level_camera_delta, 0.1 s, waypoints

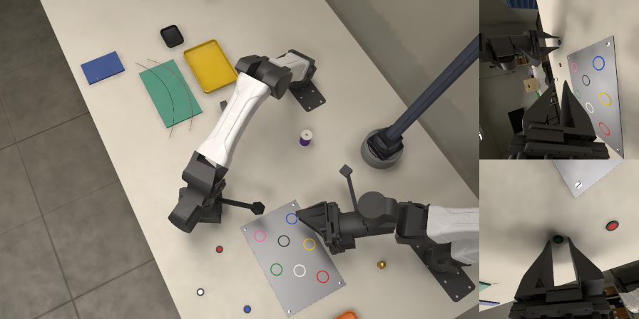R -56 1072 313, -16 99 -1, 1 -1 -100, 32. L 149 990 287, -91 42 -4, 42 88 -21, 17. Camera 1085, 0 92 40, 100 0 0

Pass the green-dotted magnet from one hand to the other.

R500500500500500499501 L500500500500500500500
